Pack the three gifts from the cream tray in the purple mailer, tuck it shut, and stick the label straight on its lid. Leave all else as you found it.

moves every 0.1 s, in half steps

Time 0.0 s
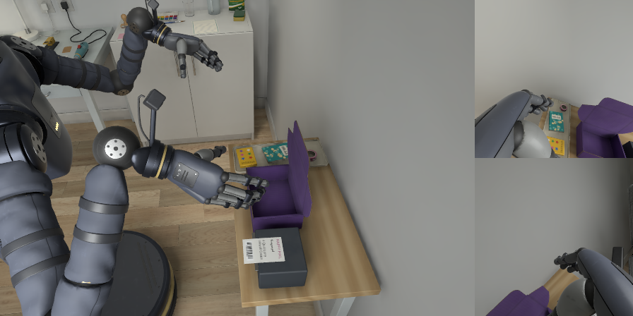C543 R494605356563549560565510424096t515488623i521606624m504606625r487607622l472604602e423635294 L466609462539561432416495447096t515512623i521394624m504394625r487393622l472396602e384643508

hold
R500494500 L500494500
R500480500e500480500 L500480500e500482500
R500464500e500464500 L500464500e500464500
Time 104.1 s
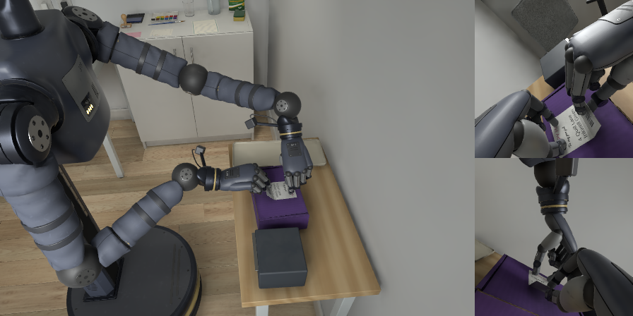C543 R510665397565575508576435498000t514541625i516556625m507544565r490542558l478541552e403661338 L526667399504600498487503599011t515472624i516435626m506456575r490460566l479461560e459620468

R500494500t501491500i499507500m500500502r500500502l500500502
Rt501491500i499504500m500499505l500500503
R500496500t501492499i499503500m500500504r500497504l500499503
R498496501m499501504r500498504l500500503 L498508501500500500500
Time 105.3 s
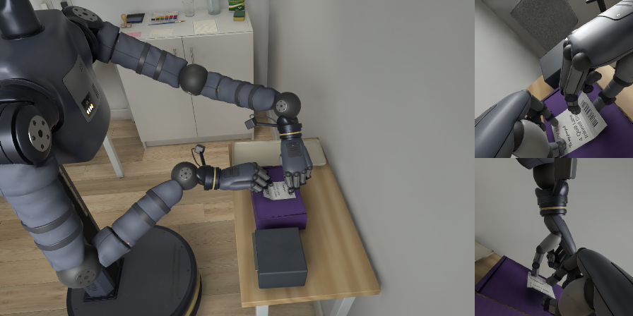C543 R509664397565575508576435498008t516530624i515562626m506544574r490540566l479540559e402661338 L526667399504600498487503599011t515472624i516435626m506456575r490460566l479461560e459621468

R485496498t500502500 Lt498499500
R482496497
R482500497
R482500497t499500500 Lt499500501
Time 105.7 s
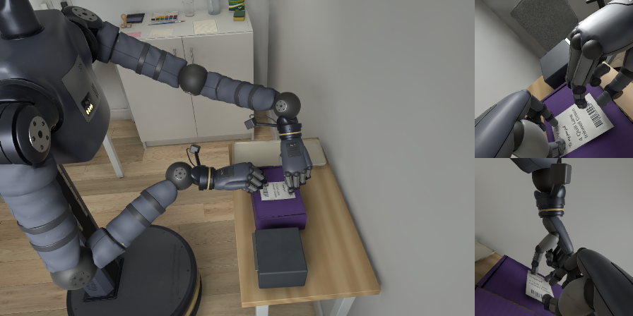C543 R505664397565575508575434498006t516532624i515562626m506543574r490540566l478539559e400661337 L526667399504600498487503599010t514471624i515435626m506456575r490460566l479461560e459621468

R485500498 Li500500499
hold
hold
hold
Lt500501500i500499501
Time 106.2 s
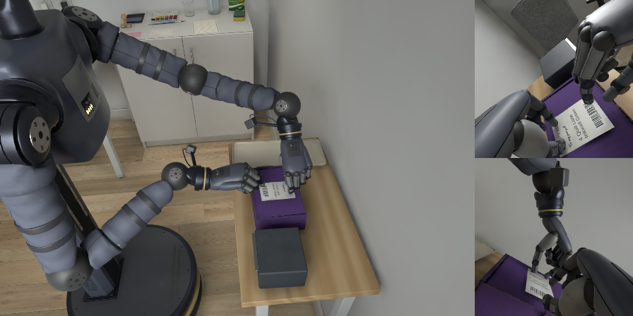C543 R503663397565575508576434498006t515532624i515562626m506543574r490540566l478539559e398661336 L526667399504600498487503599010t514471624i515435625m506456575r490460566l479461560e459621468

hold
Lt500502500
R502502499
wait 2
Lt500502501
hold
R493494490499498498500t500491500i500508500 L498502501500502500500
R479484469498498494500t500483500i500517500 L495492497500504500500
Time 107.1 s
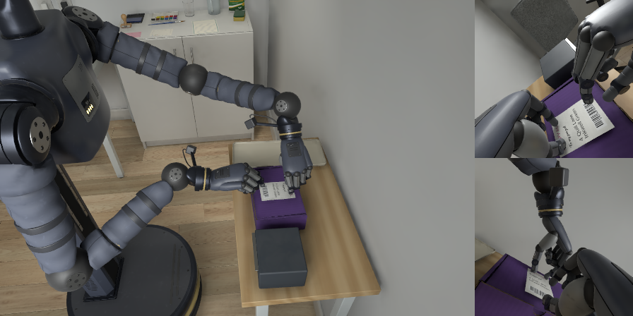C543 R503663396566575508575434498008t515530624i515563626m506543574r490540566l478539559e397660335 L526667399504600498488503599010t514471624i515434626m506456575r490460566l479461560e459621468

R468476451497498490500t500484500 L482488495499504498500
R464472444497498488500 L459490493500504492500
R462472446497498488500e453476445 L451502495501502487500t501499500
R463474448497498490500e450472448 L468510498502500485500
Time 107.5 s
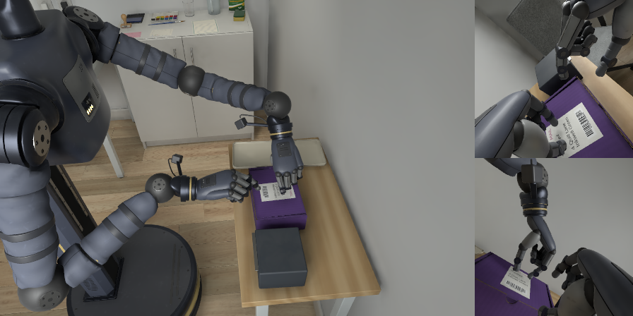C543 R496657385571570508570429501031t515515624i515579626m506543574r490540566l478539559e389656323 L520666398509600498491503600012t515473625i515434626m506456575r490460566l479461560e456625474

R465476448497496490500e452468447 L485514500501498489500
R466474445497496488500 L496512499
R464474446497498488500 L499506498
R464474446497498488500 Lt500499499
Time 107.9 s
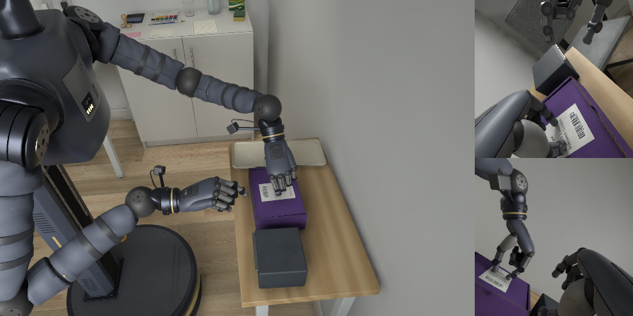C543 R488652373576564508564423504032t515514624i515579626m506543574r490540566l478539559e379649312 L518667398514599499490503599012t515473625i515434626m506456575r490460566l479461560e454627476

R474480458496500493500 L500500500
R488492478497500497500 L496486499
L483480499501500496500
L460488497501500487500
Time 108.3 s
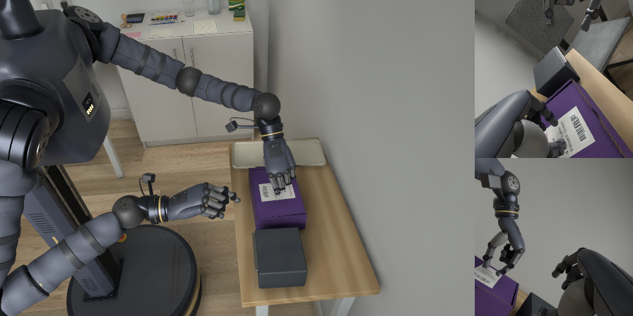C543 R485649368578562508561421506032t515514624i515579626m506543574r490540566l478539559e374643306 L516665398515599499490502599011t515471624i515434626m506456575r490460566l479461560e454627477

L451504497501500483500
L466518497501500483500
L485520498501500487500
R502500499 L496516499500500494500
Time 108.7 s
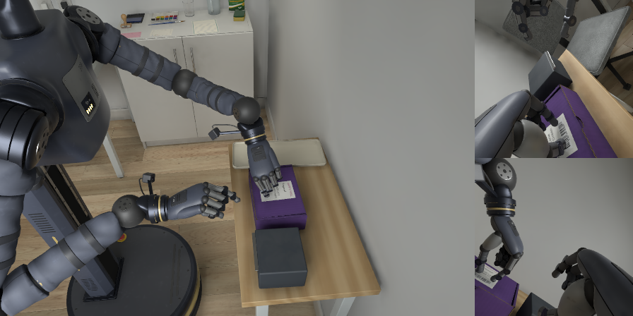C543 R485649368578562508561421506032t515514624i515579626m506543574r490540566l478539559e374644307 L510667397527596500490503599011t515471624i515434626m506456575r490460566l479461560e449632483

hold
L500506500
hold
Lt501500501
hold
Lt502500501
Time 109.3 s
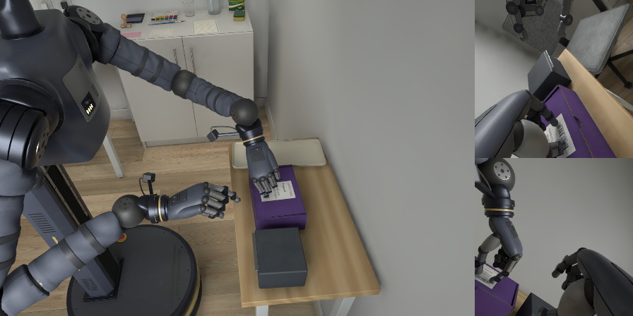C543 R485649368578562507561421506032t515514624i515579626m506543574r490540566l478539559e374644307 L509667397528596500490503599011t514472625i515434626m506456575r490460566l479461560e448633483

hold
L501492504t502509500i499492500
L497470511500500500500t503520500i500484500
L493450527499500498500t501521499i500483500
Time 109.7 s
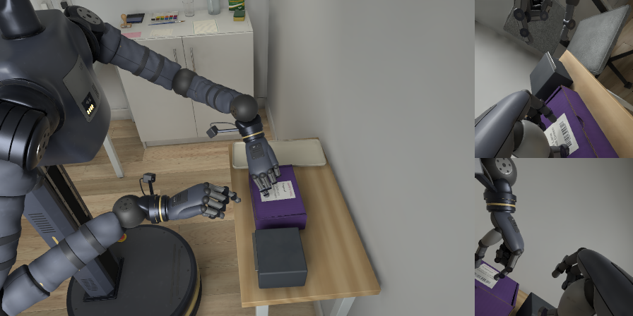C543 R485649368578562508562421506032t515514624i515579626m506543574r490540566l478539559e374644307 L509663399528596500490503599030t516484625i515423626m506456575r490460566l479461560e449632484

L484448546501500498500t499512499
L475454565501500498500t499503500
L470458579501500498500t499499500
L468462588503500497500
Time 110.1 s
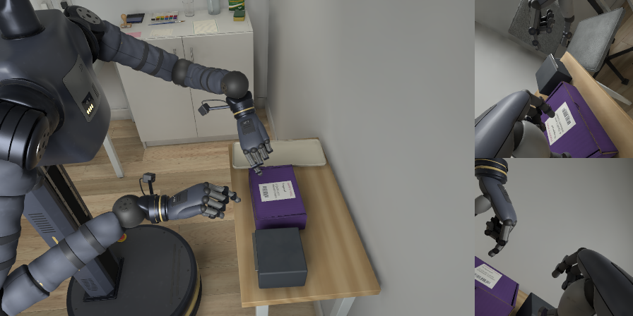C543 R485649368578562508561421506032t515514624i515579626m506543574r490540566l478539559e374644307 L504654413531595501490502599040t515491624i515416626m506456575r490460566l479461560e446629496

L467462590503500495500
L467464590503500495500
L467462588503500497500e460470580
L475470567
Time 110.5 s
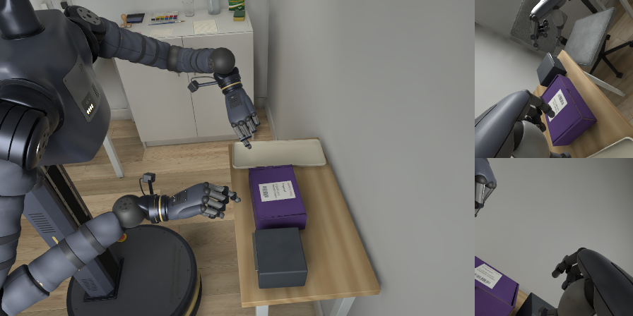C543 R485649368578562508561421506032t515514624i515579626m506543574r490540566l478539559e374644306 L497646432534594503490500599039t515491624i515416626m506456575r490460566l479461560e437625513

L489486534502500499500
L498498507
hold
hold
